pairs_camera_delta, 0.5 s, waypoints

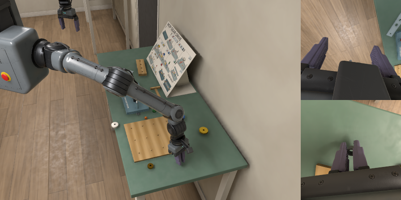R 147 297 1235, 14 84 52, -75 43 -50, 15. L -506 -456 1599, 0 76 65, 95 20 -23, 94. Base. Camera 1067, 0 -76 -65

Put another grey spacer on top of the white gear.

R: position x=-40 y=-92 z=+29 rotation rx=+0.0 ry=+0.4 rz=+0.3 grip=-15 | L: position x=+0 y=+0 z=+0 | base forward=+0 left=+0 turn_left=+0.0
